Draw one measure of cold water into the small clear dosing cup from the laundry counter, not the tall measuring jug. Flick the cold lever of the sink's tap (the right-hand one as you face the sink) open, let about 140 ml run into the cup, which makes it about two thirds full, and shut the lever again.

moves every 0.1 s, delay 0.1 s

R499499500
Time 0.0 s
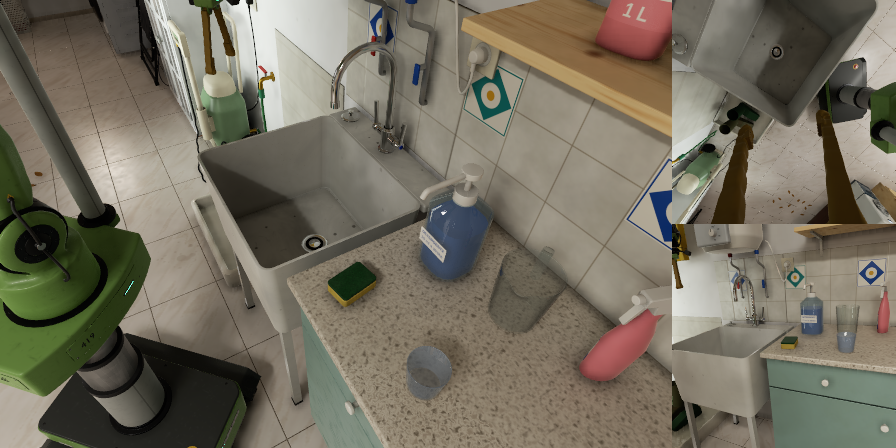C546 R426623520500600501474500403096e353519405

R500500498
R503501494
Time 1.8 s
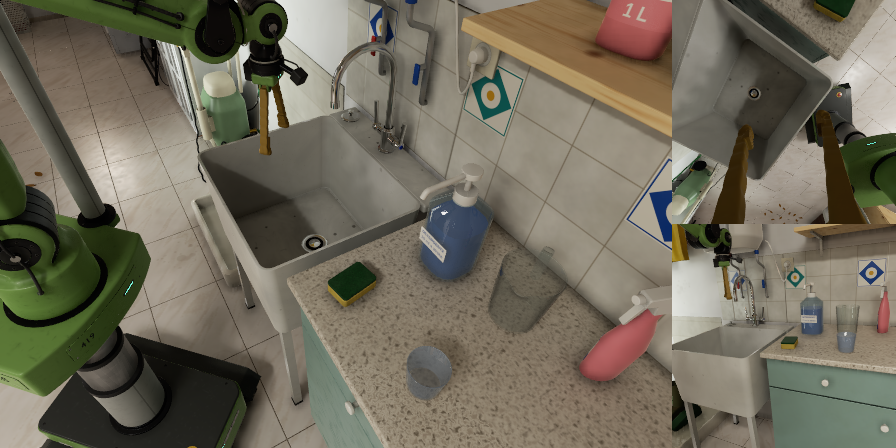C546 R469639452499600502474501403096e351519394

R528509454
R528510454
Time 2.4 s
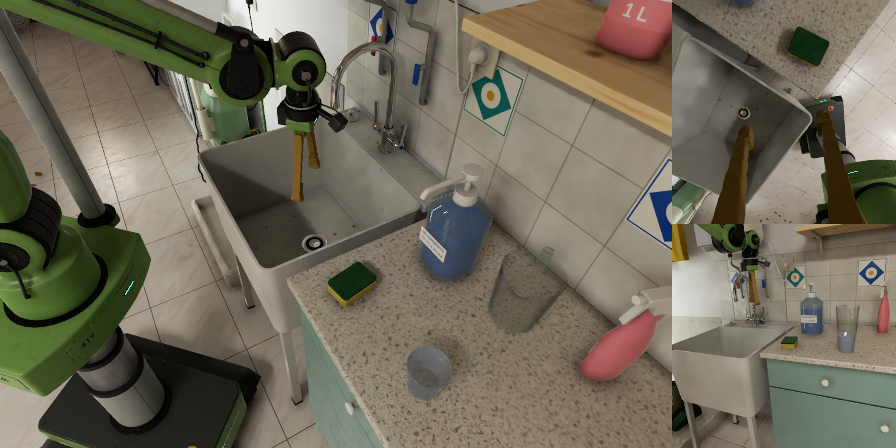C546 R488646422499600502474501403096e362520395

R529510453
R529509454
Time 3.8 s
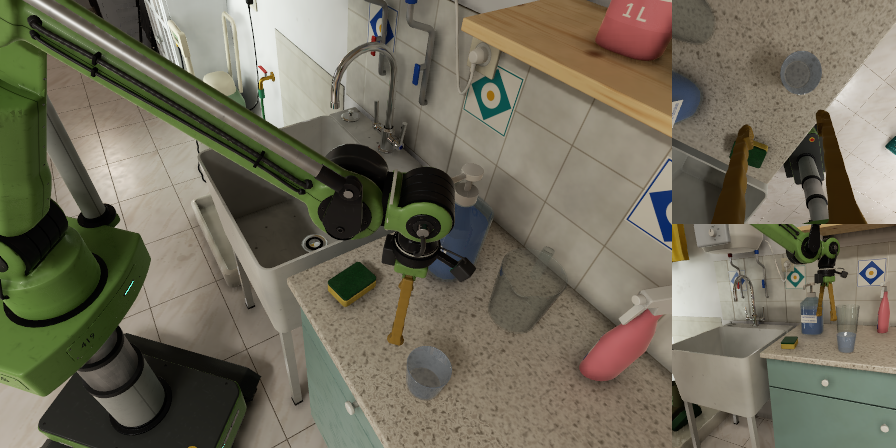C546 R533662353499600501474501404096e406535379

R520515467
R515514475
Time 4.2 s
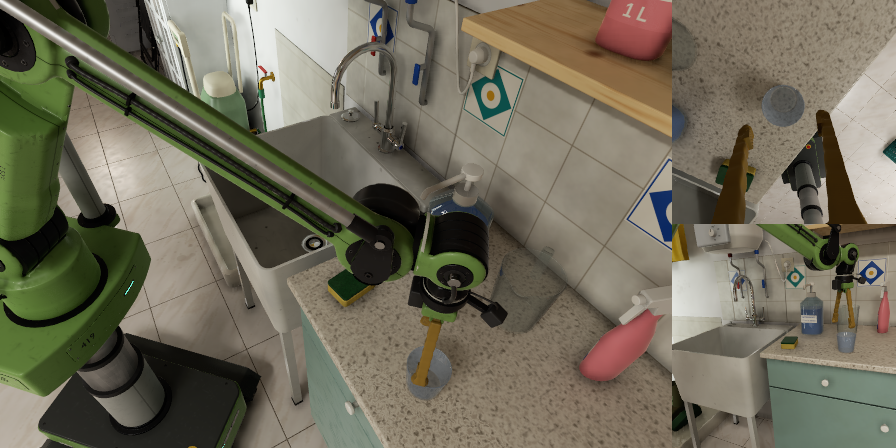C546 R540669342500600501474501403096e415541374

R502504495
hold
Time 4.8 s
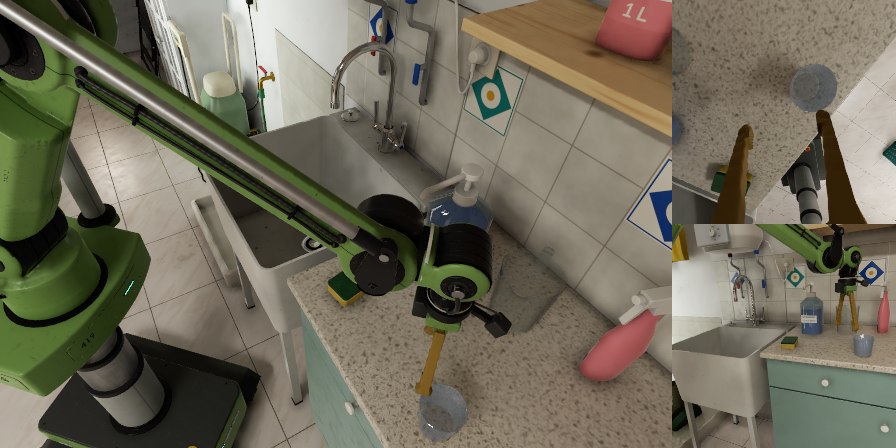C546 R541671340500600500474500403096e416542373

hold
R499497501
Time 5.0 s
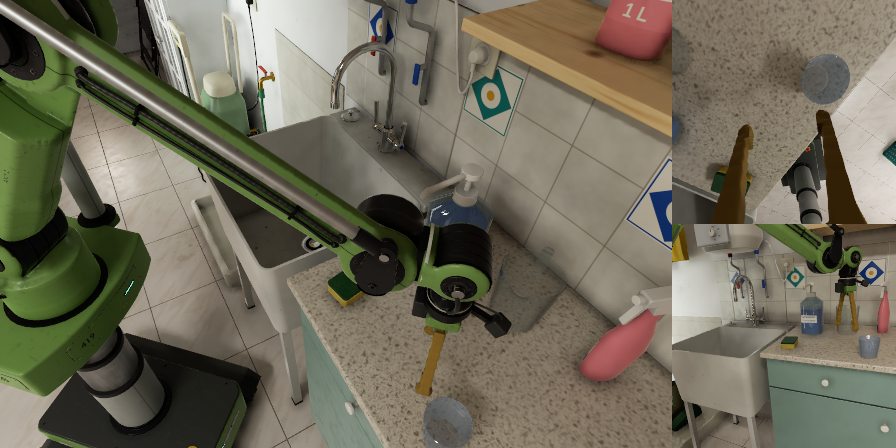C546 R541671341500600500474500403096e416542373

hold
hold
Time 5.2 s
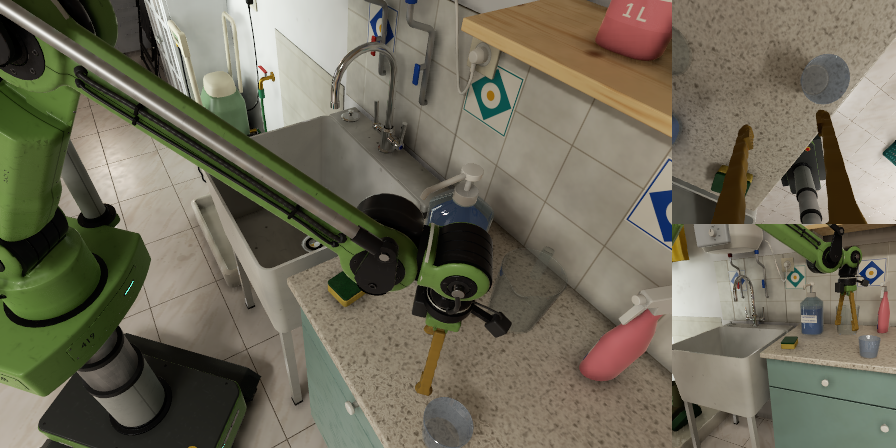C546 R541670341500600500474500403096e416541373

hold
R500499494
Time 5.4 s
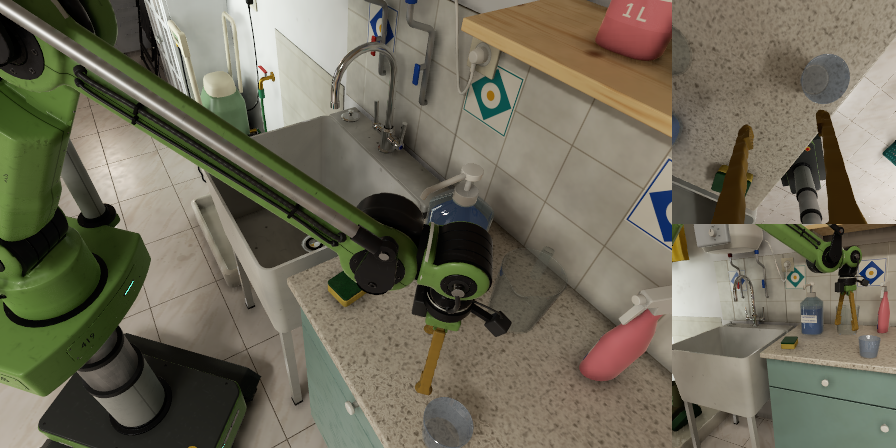C546 R541670341500600500474500403096e416541373

R502499488
R504500478
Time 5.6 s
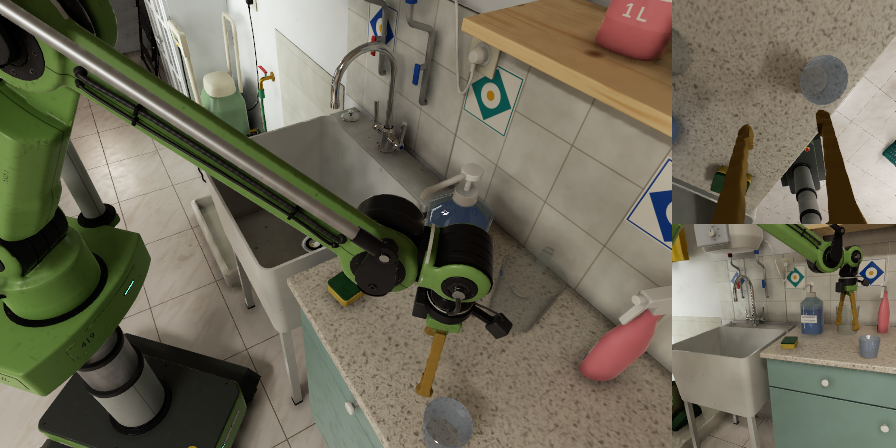C546 R541670338500600500474500403096e416542372

R506501470
R508501464
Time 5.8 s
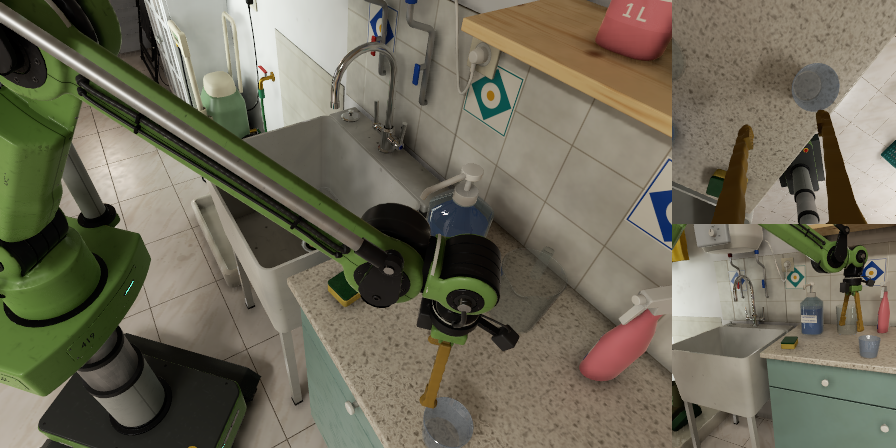C546 R543671332500600501474500403096e418544370

R508502463
R506506470
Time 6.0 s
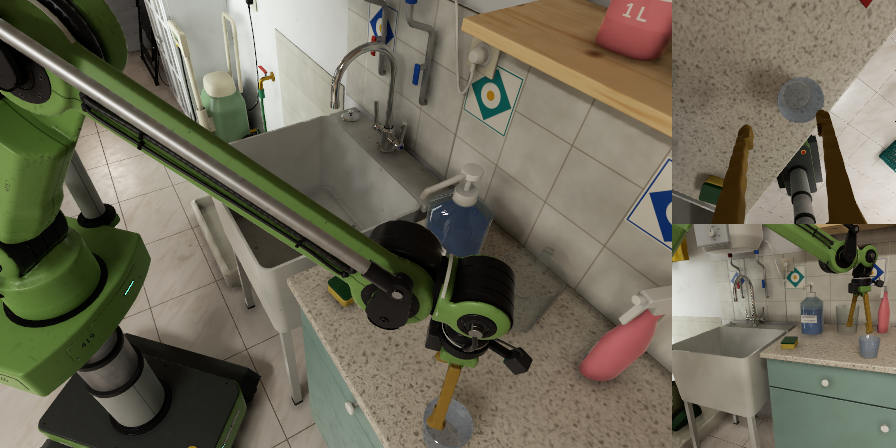C546 R545671324500600501474501404096e420547366

R504511477
R503517487
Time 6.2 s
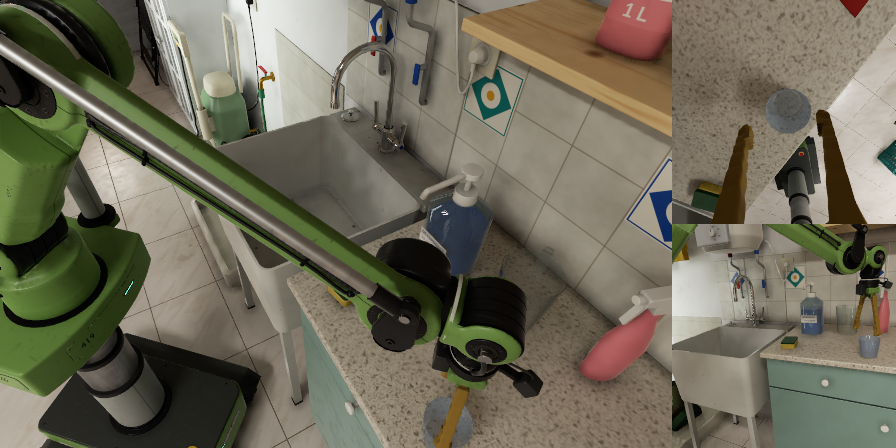C546 R546674319500600501474501404096e422549363

R501522494
R499524499
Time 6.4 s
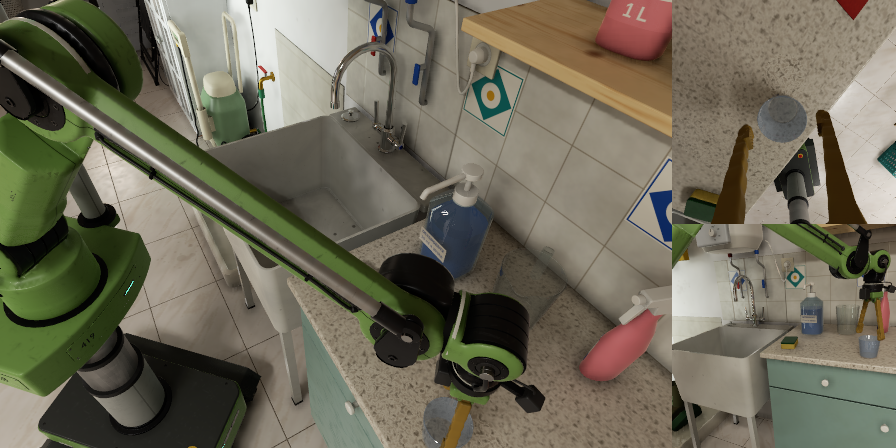C546 R546679317500600501474501404096e425551362

R499522501
R499516501
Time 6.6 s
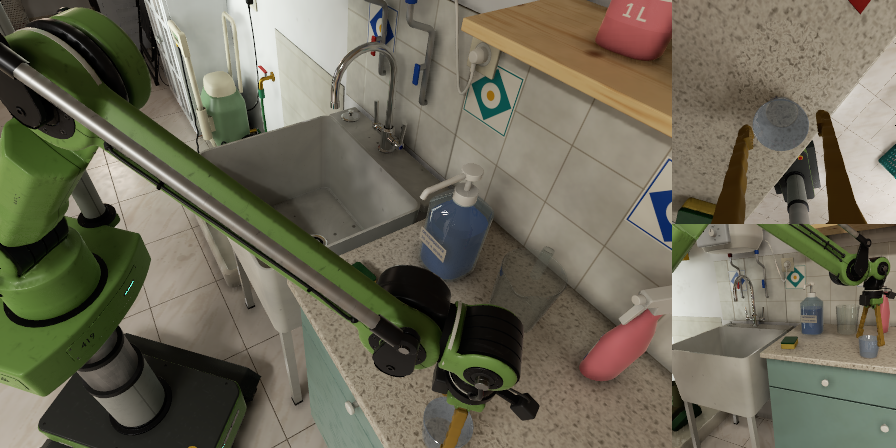C546 R546684317500600500474500404096e426553361

R500510500499500500460
R499505500500500500460
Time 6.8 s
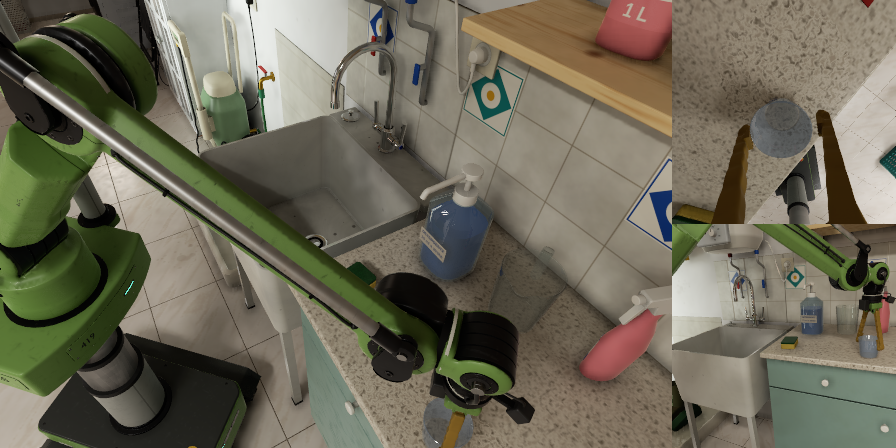C546 R546686317500600500474500403096e427554361

R499503500500500500460
hold
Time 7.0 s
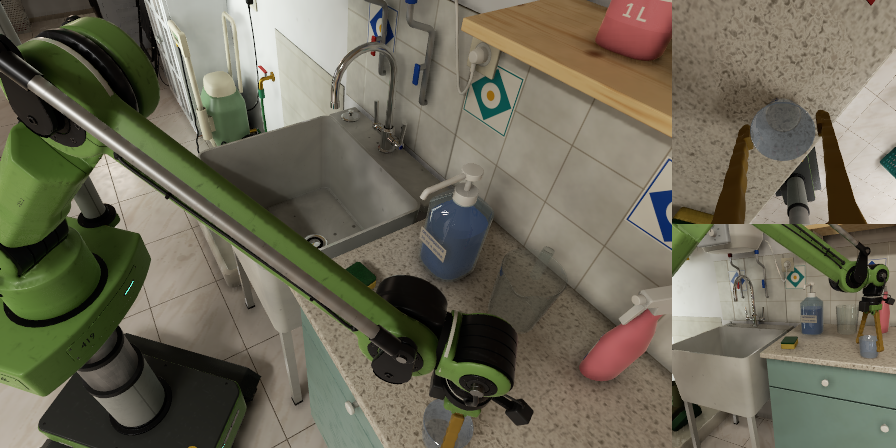C546 R546687317500600500474500404092e428554361

R500500500500500500490
R500500500500500500490
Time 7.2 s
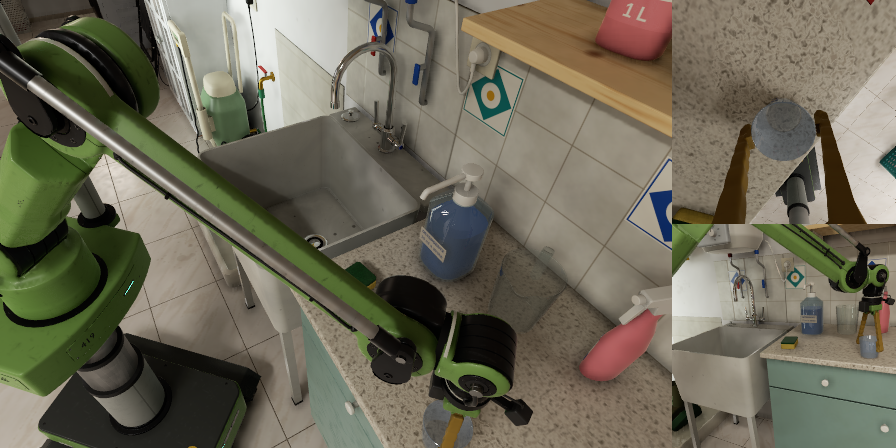C546 R546687317500600500474500404089e428554361

R500500500500500500490
R499500500500500500490
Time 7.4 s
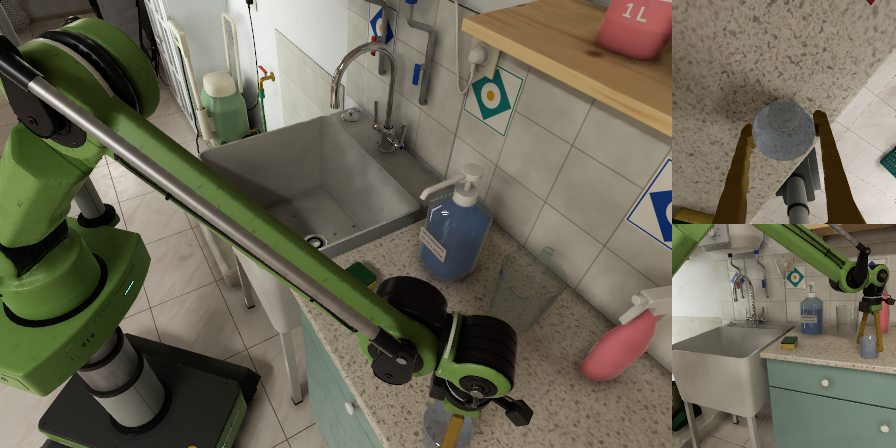C546 R546687317500600500474500404087e428554361

R499500500500500500490
R499500500500500500490
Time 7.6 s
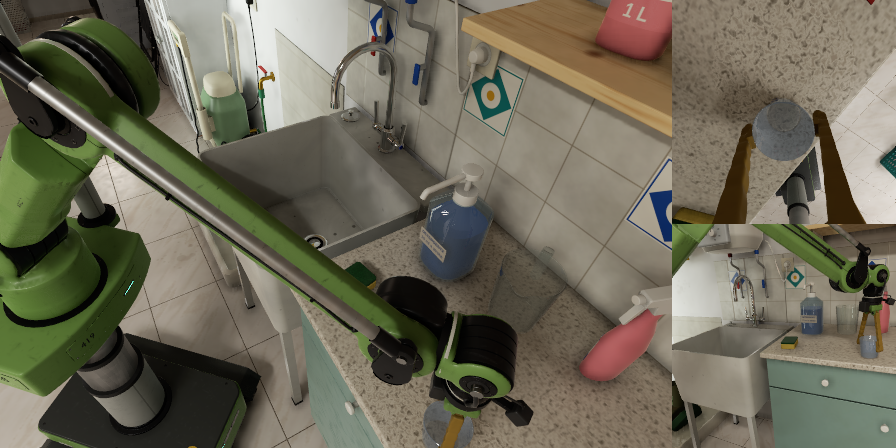C546 R546687317500600500474500404086e428554361

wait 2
R499496502
R498491504
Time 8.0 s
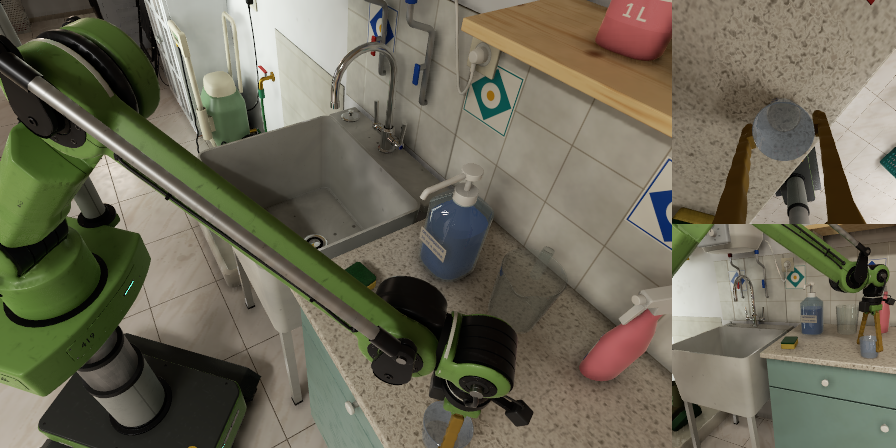C546 R546687317500600500474500404086e428554361

R496482506
R493476509
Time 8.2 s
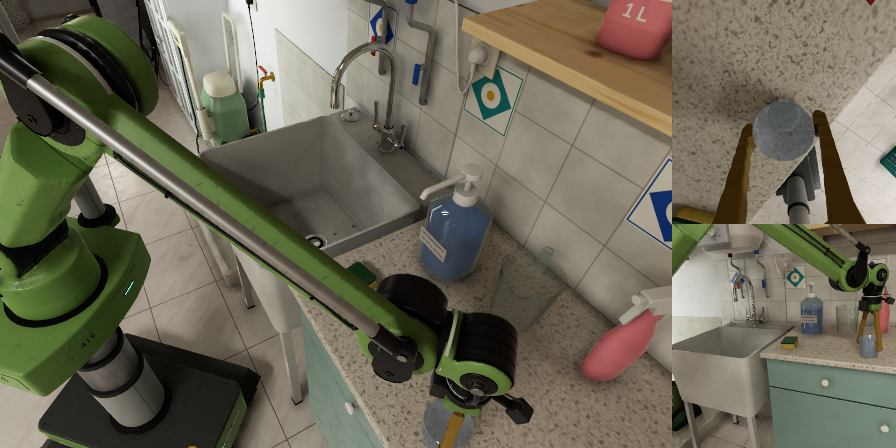C546 R546685318500600500474500404086e426552362

R491472514500499500500
R489472519
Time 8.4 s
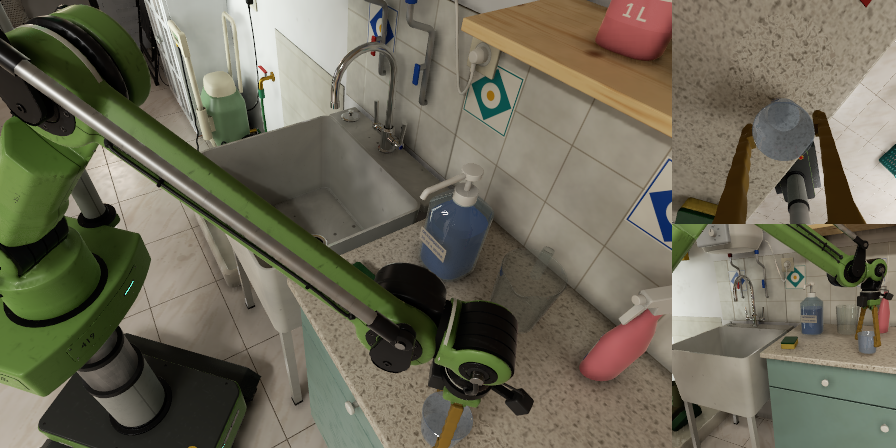C546 R544680321500600500474500403086e423549364

R486478523500498500500
R485486524500497500500
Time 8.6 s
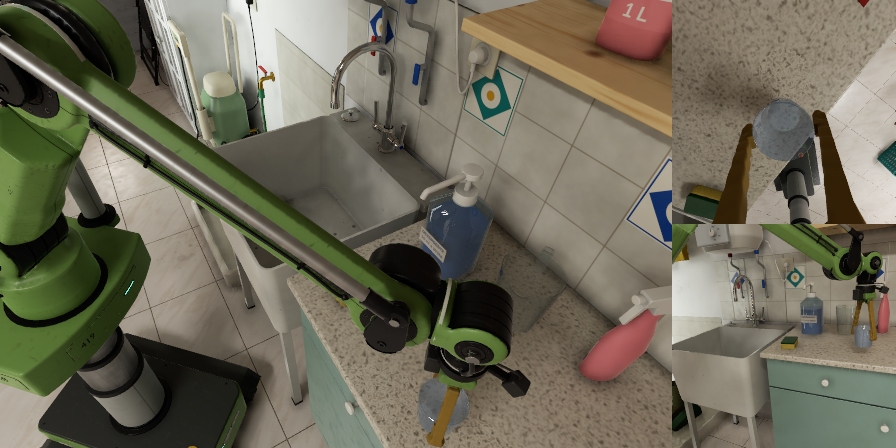C546 R542674325500600500475500403086e419545367

R488493520500497500500
R491497514500498500500
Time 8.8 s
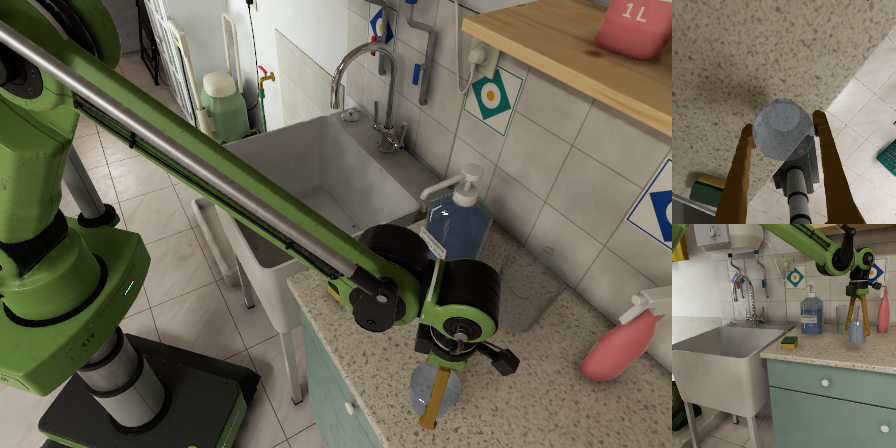C546 R539672330500600500477500403086e416542369

R495499508
R498498503
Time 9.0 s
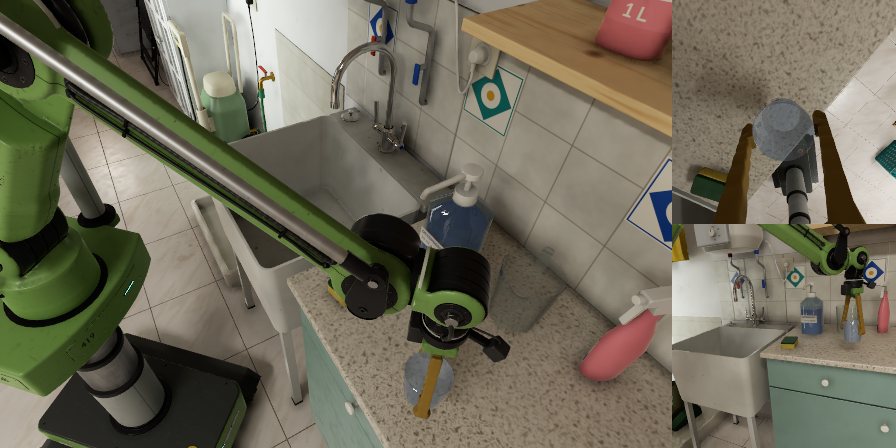C546 R537672332500600500478500402086e415542370

hold
hold
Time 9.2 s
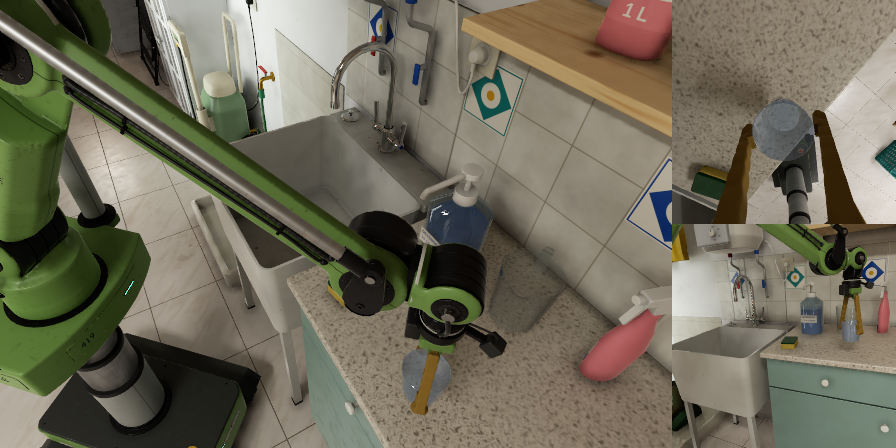C546 R537672333500600500479500402086e415542370

R497499505500499500500
R494499510500498500500
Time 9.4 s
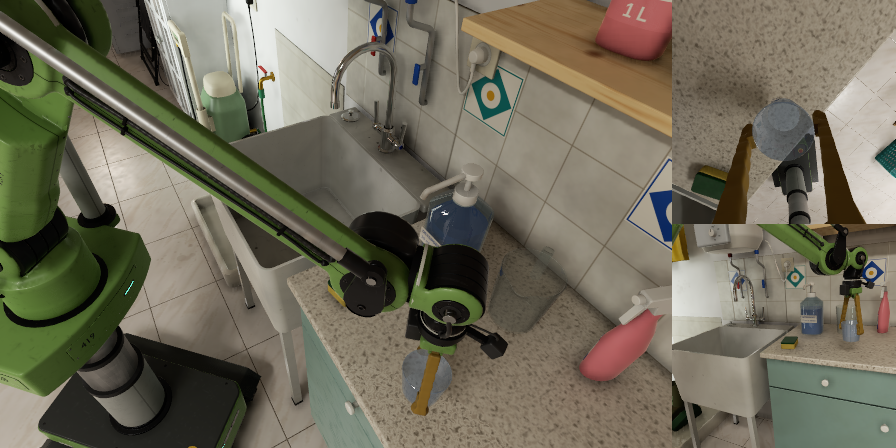C546 R537672333500600500479500402086e415541371

R489498519500497500500
R484498527500496500500
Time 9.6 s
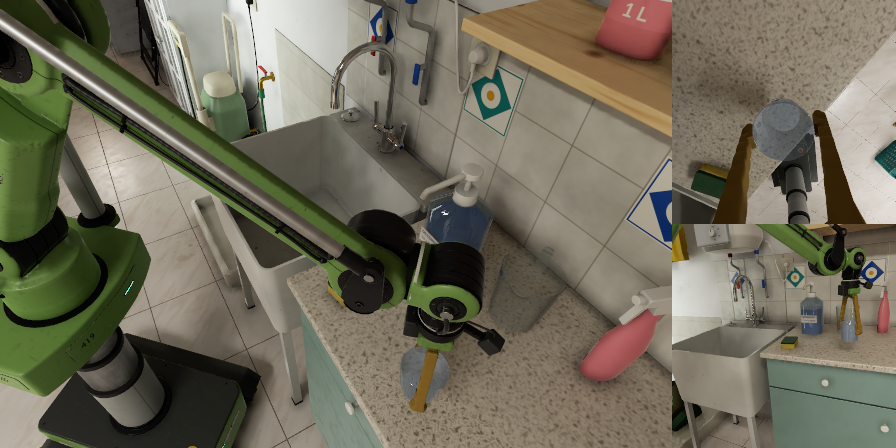C546 R536672335500600500480500402086e413540372

R478498536500495500500
R475498543500494500500
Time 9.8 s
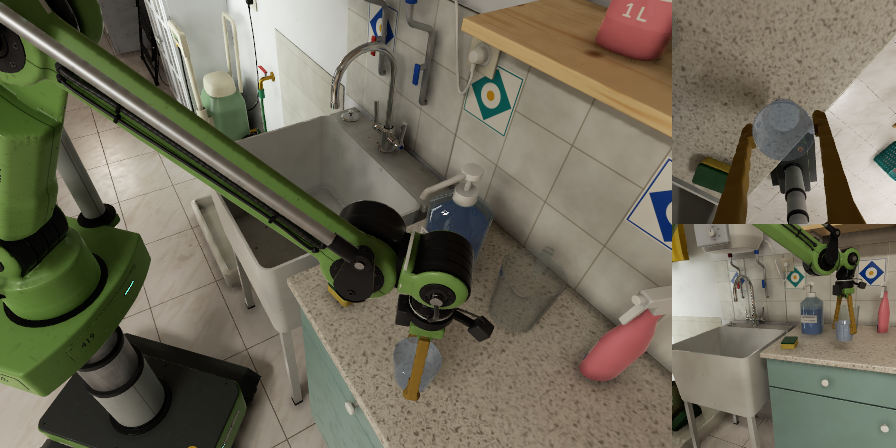C546 R532672342500600500484500401086e409537375

R472498547501493500500
R472498549501493500500
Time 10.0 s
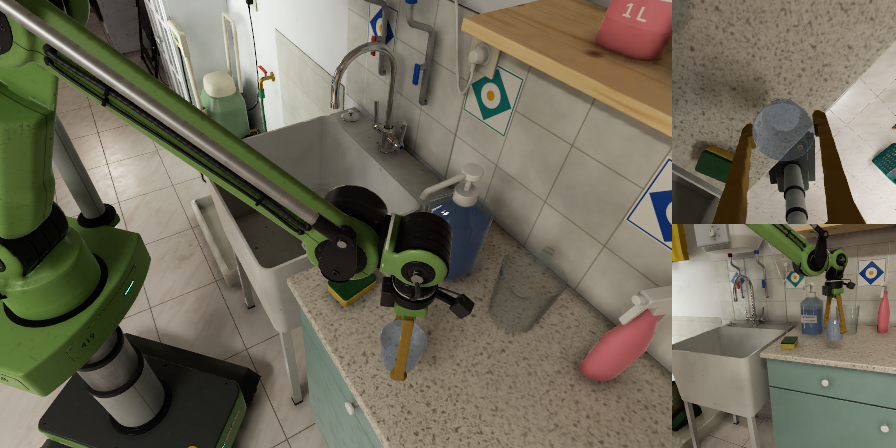C546 R527672351501600499488499401086e405534380

R471498550501493501500
R472498549501492501500
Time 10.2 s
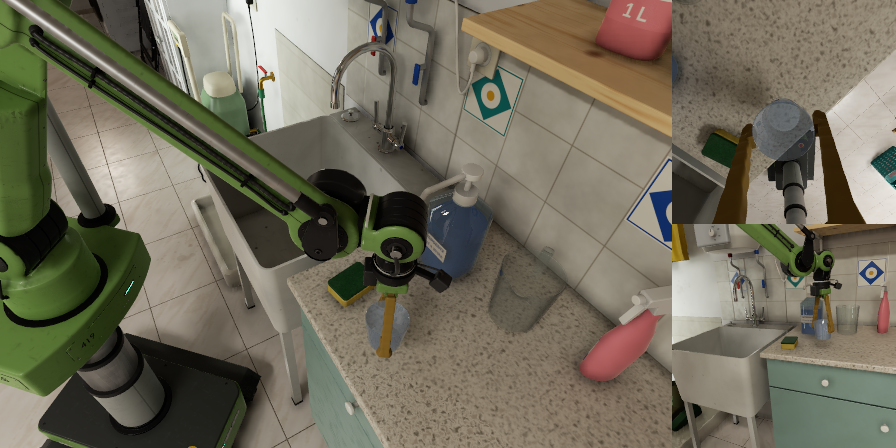C546 R521672362501600499494499400086e400531384

R472498549501492500500
R471498549501493500500
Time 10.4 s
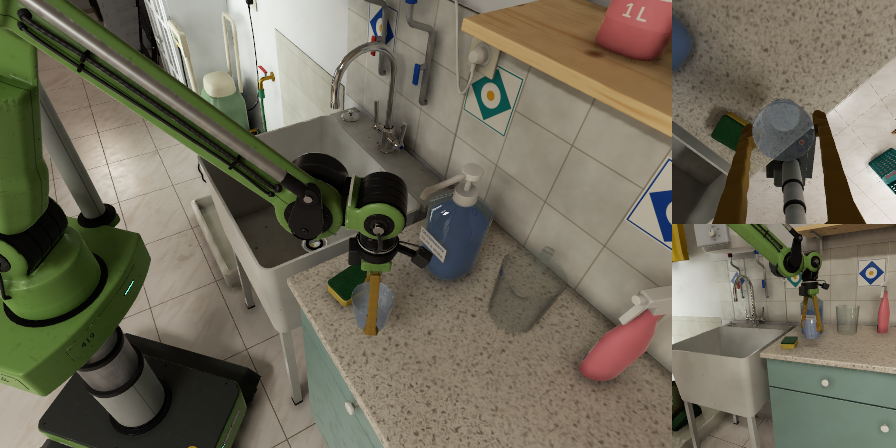C546 R515672372500600499500499400086e395529387

R471498549501493501500
R472499549501493501500
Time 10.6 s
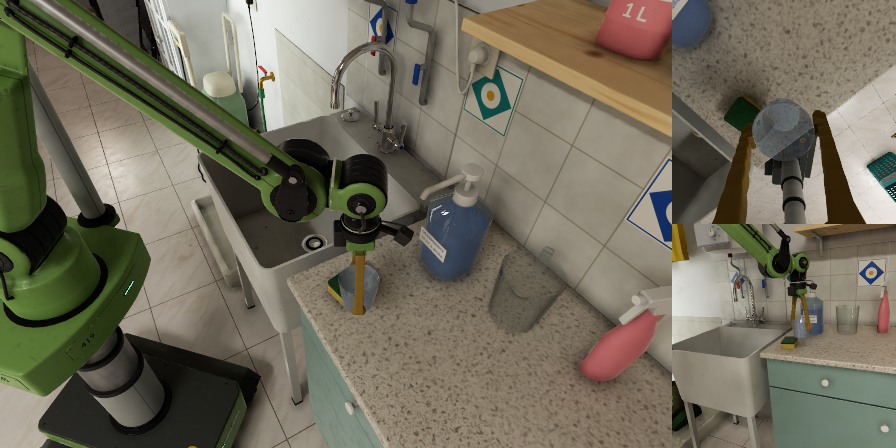C546 R508672383501600499505499400086e390527390

R472498550501493500500
R472498549501493500500
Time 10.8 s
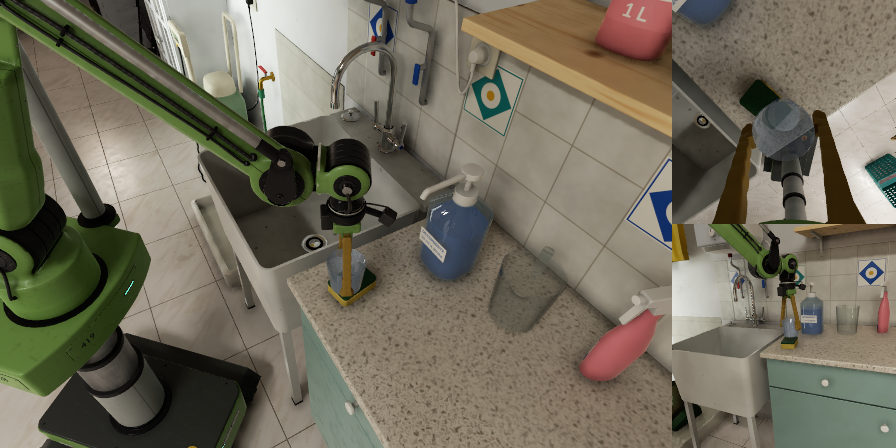C546 R503672393500600499510499401086e385525393

R473499548501493501500
R474502549501492501500
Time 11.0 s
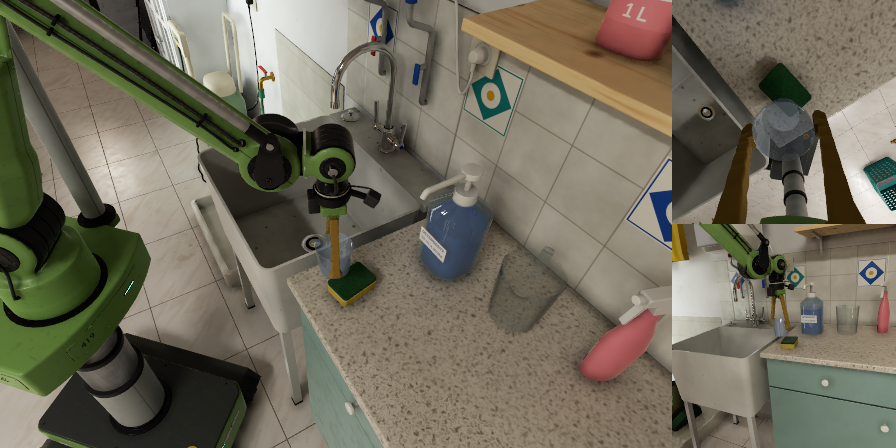C546 R497672404501600499515499401086e382524396

R477507549501492500500
R481513547501493500500
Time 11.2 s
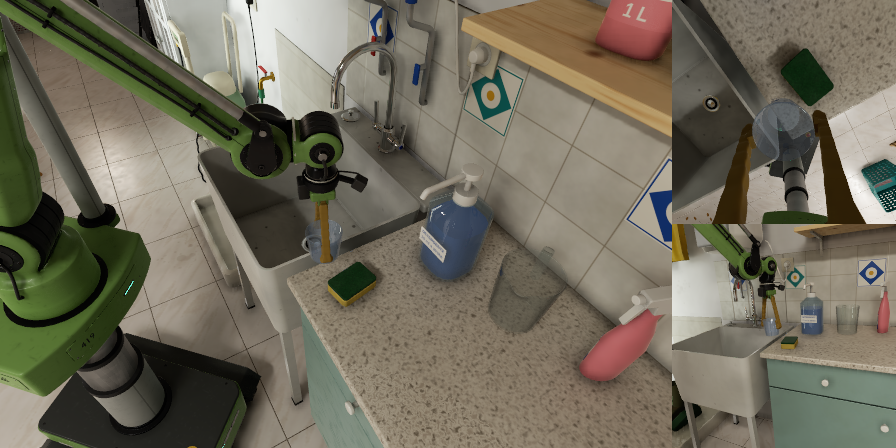C546 R491672414500600499521499402086e380523398

R487520547501494501500
R491526545501494501500
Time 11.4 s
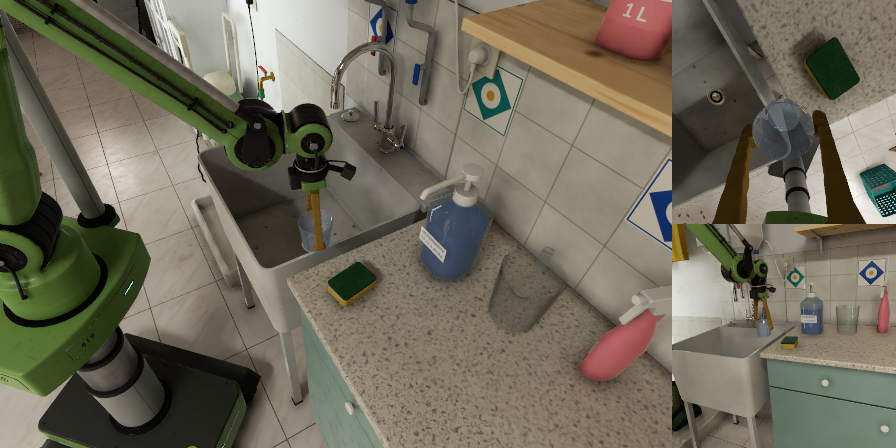C546 R487676424501600499526499403086e382524401

R494531544501494501500
R495534544501494500500
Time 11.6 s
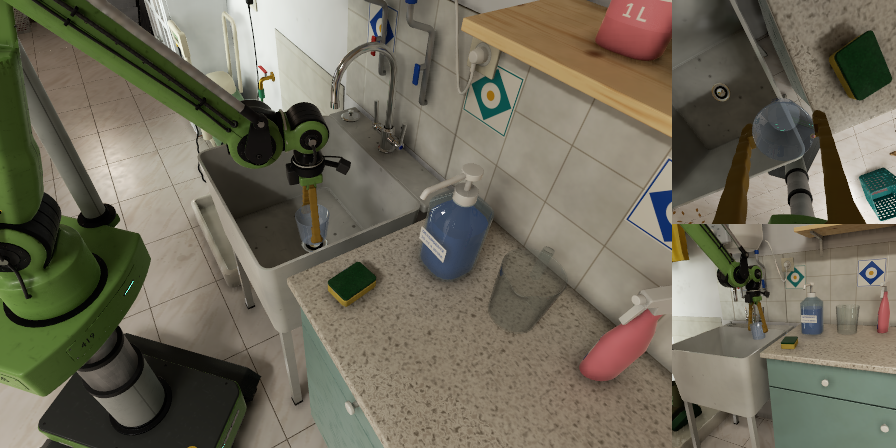C546 R486682433500600499531499405086e387526406

R497535544501494500500
R497535544501493500500
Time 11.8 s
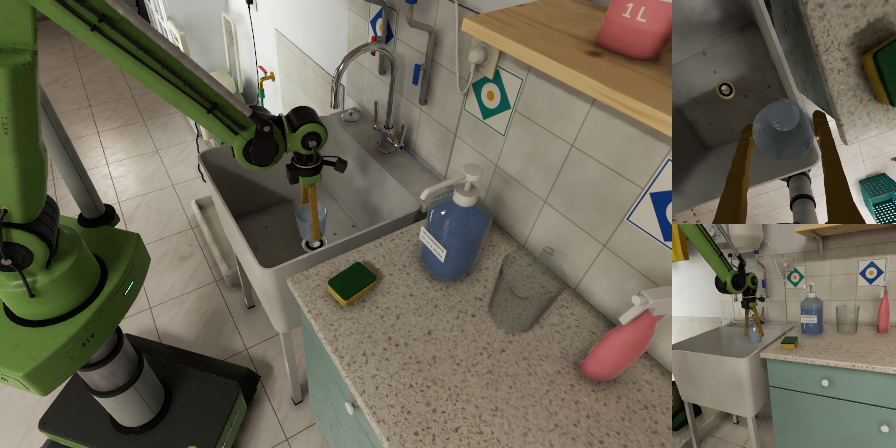C546 R485690443501600499535499406086e394530411

R497535544501493501500
R497535544501494501500
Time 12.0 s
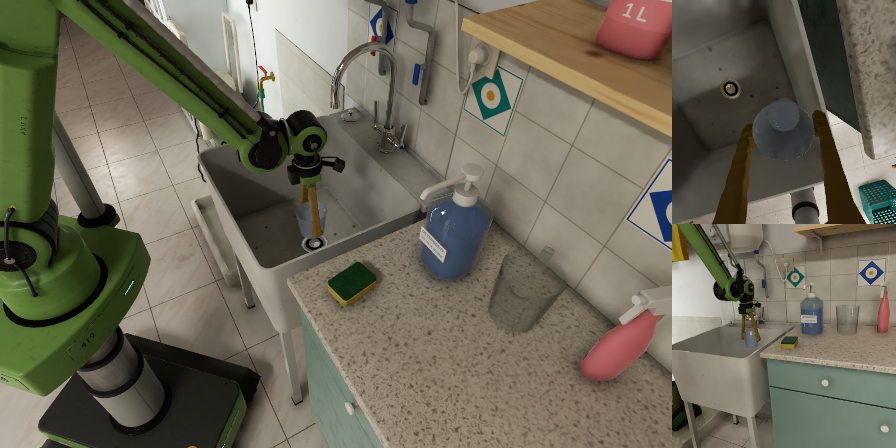C546 R484698452501600499540499408086e401534418

R497535542501494500500
R497535541501494500500
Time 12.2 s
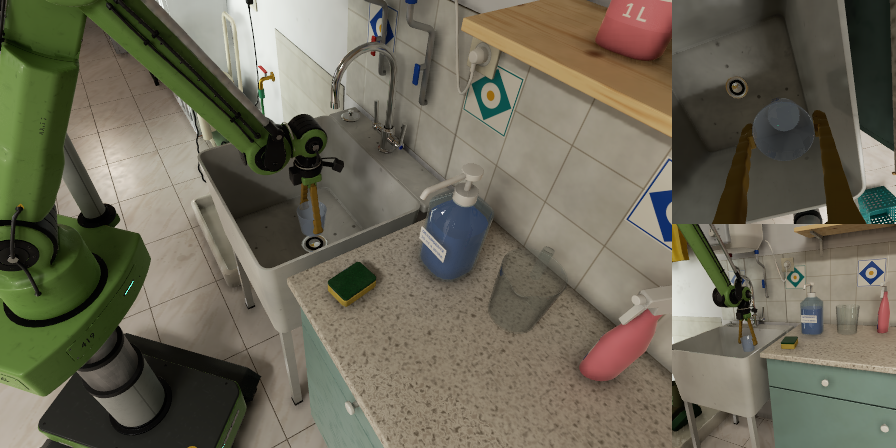C546 R484706461500600500544500410086e406539425

R500536541501494500500
R503537540500495501500
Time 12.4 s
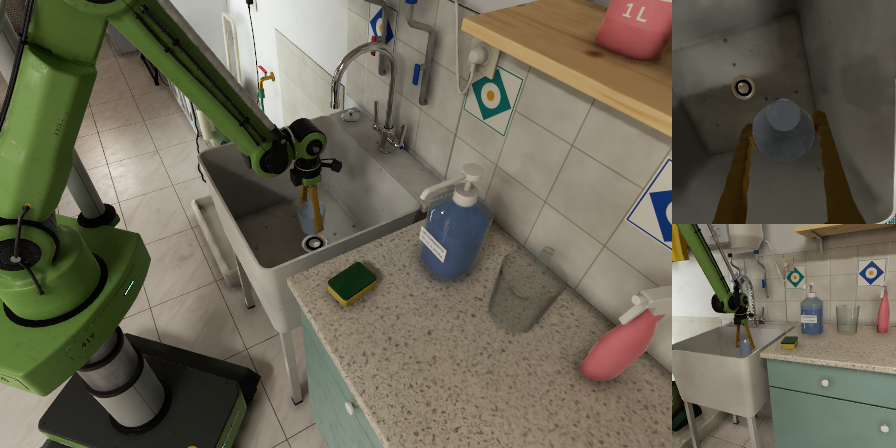C546 R483713470500600500548500412086e412545432

R507539538500495501500
R510540536501496500500
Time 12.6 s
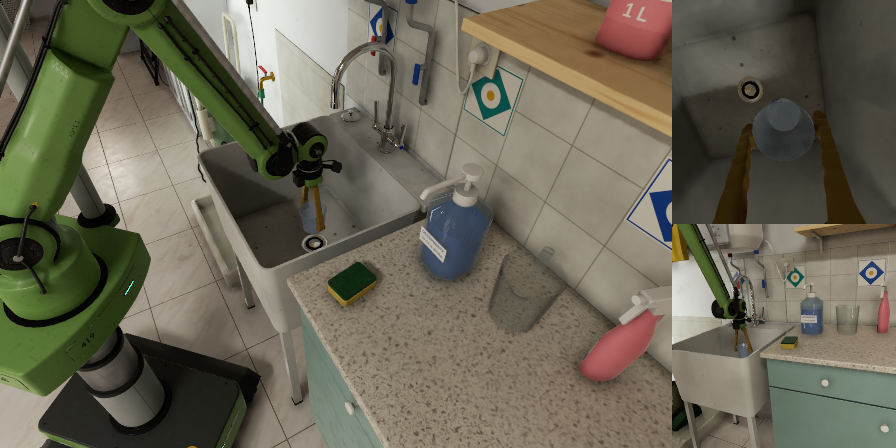C546 R484722478500600499551499414086e417552439

R512541535501496500500
R513541534500496500500
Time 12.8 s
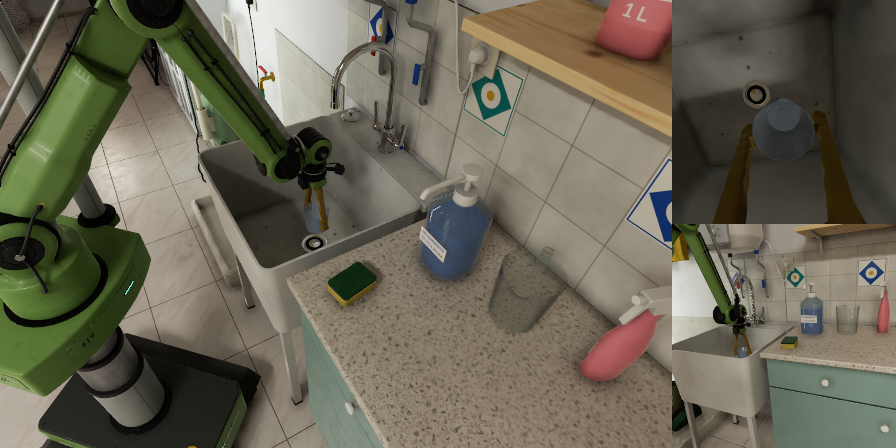C546 R487731486500600500554500416086e422561445

R513541535500496500500
R513540533501496499500
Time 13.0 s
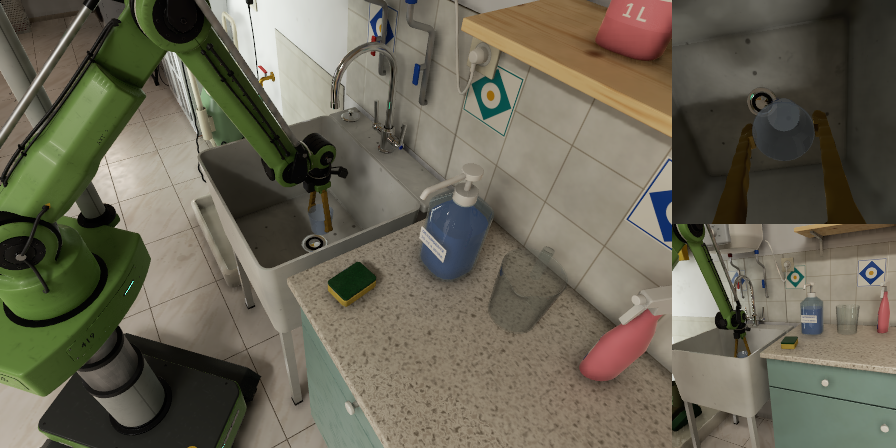C546 R490740493499600499556500417086e427570452

R513540532501496499500
R513538530501497500500
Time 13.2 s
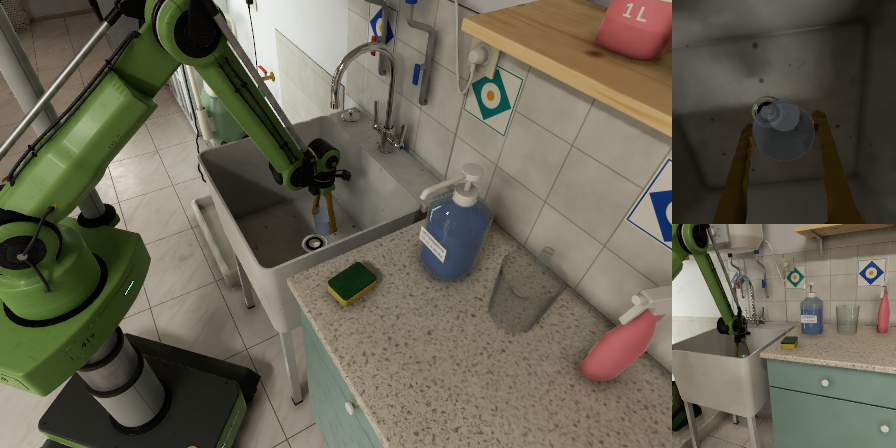C546 R493749500500600500559500419086e431579457

R512533527500497500500
R510529523
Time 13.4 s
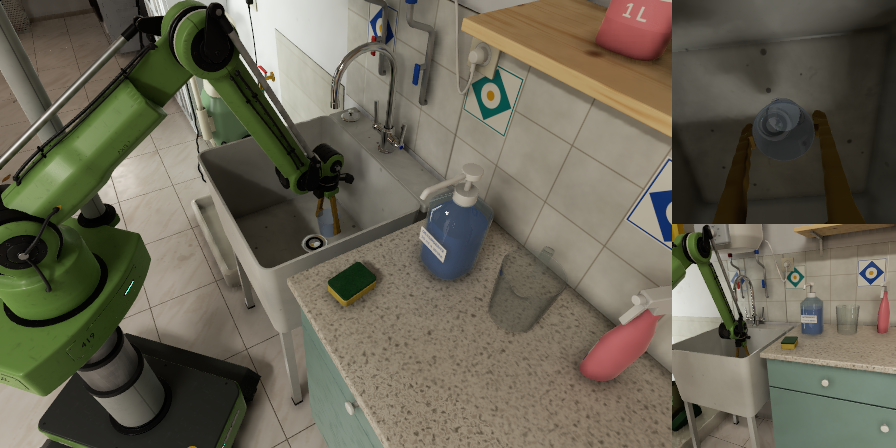C546 R495757507500600500560500420086e433587461

R507523518
R506516513
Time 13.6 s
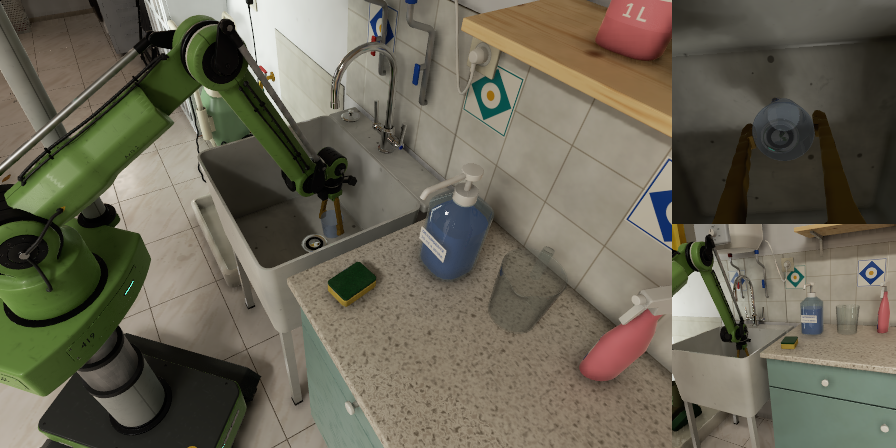C546 R497763511500600499562500421086e435593464

R504510508
R502505504
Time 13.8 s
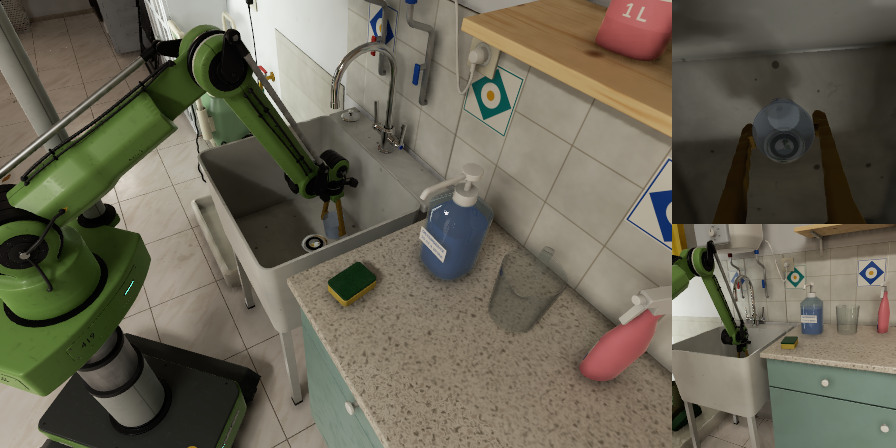C546 R499766514500600499561500421086e435596465

R500502502
hold
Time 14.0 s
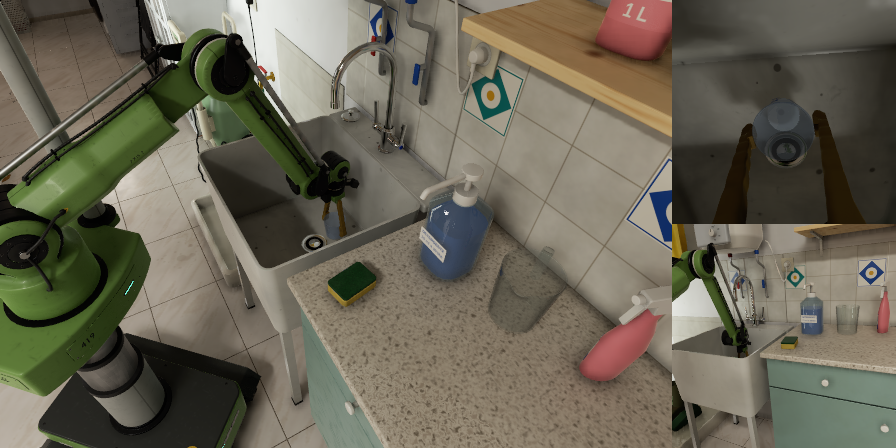C546 R499767514500600500561500421086e436597465

hold
hold
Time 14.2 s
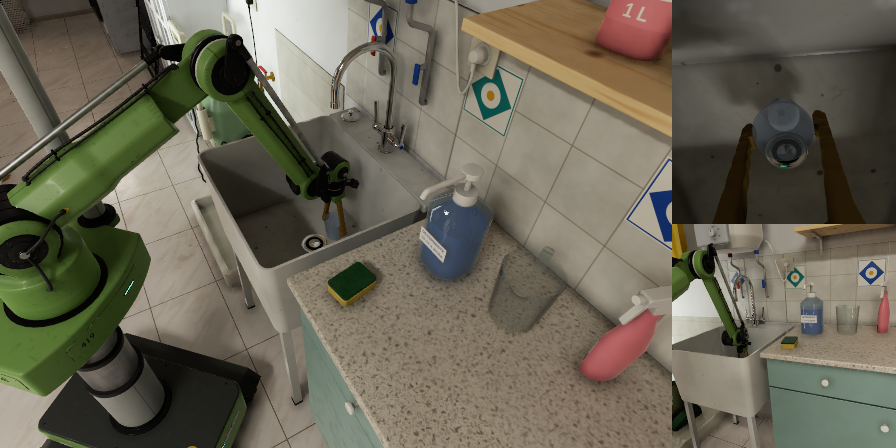C546 R499768514500600500561500421086e435597465

R500500500
R500503500
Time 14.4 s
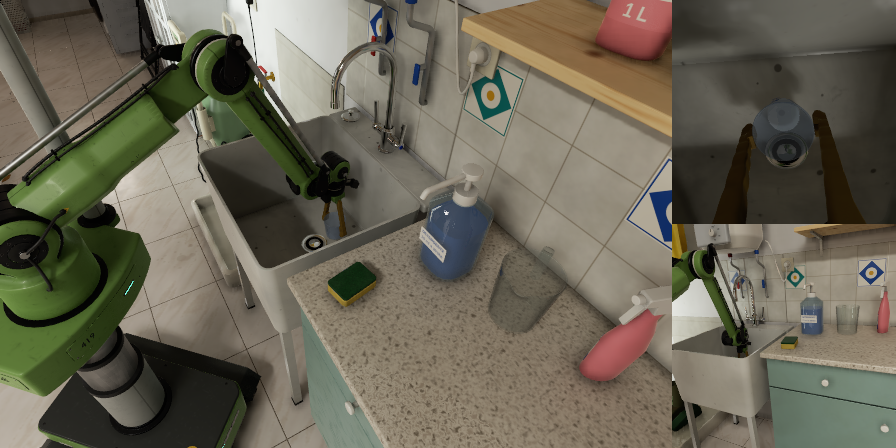C546 R499768514500600500561500421086e436597465

R499505500
R499505500
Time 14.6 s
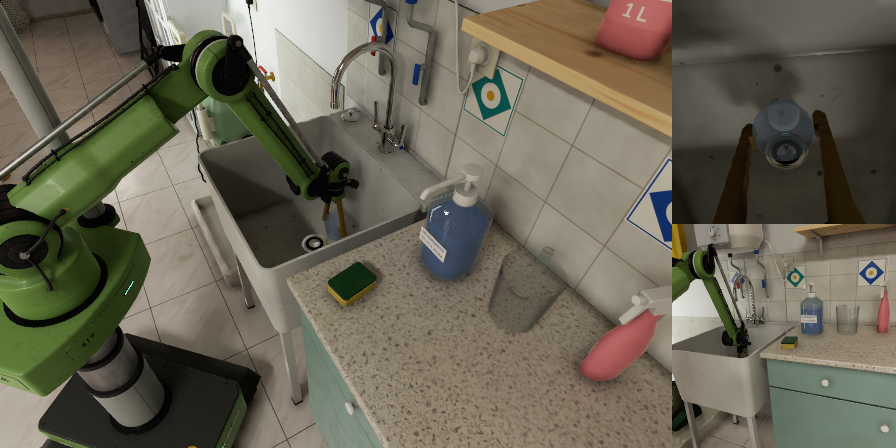C546 R499769514500600500561500421086e436598466

R499504500
R499505500
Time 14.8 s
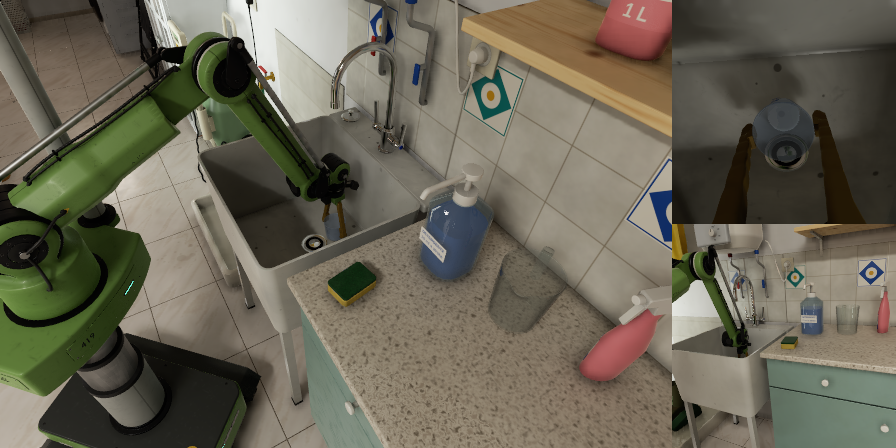C546 R499770514500600500561500421086e436599466

R499499500
hold
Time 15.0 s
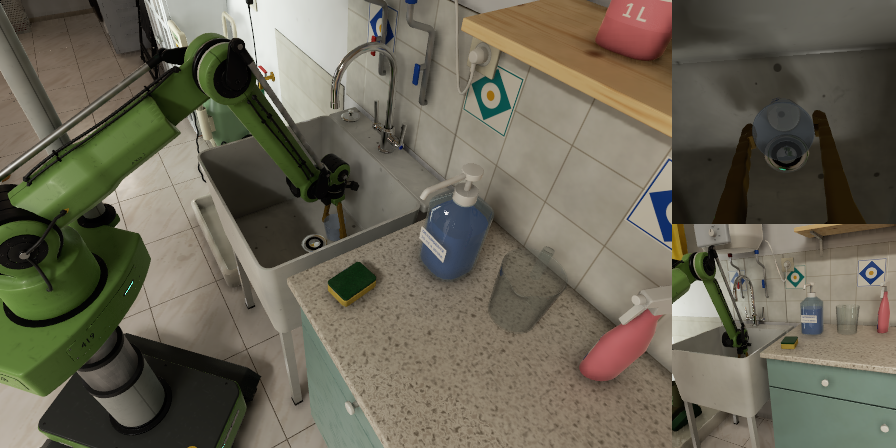C546 R499770514500600500561500421086e436598466

hold
hold
